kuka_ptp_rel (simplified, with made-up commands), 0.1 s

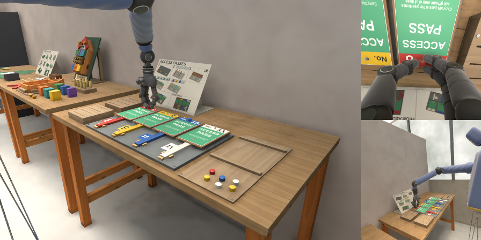R joints 91 10 -114 71 -68 8 58, 884 17 41, 0 0 -100, -8 100 0, 9, tips 0 -17 177, 15 14 178, -15 16 179. Torso joints 790. Base. Camera 112 -1090 444, 63 70 -35, 74 -67 -1

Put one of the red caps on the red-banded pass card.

PTP_REL {A1 0.33, A2 0.00, A3 0.25, A4 0.22, A5 -0.36, A6 0.12, A7 0.15}
GRIP(15.1)
SET_thumb({thumb_x 0.0, thumb_y -1.7, thumb_z 0.1})
SET_index({index_x 0.0, index_y 1.6, index_z 0.1})
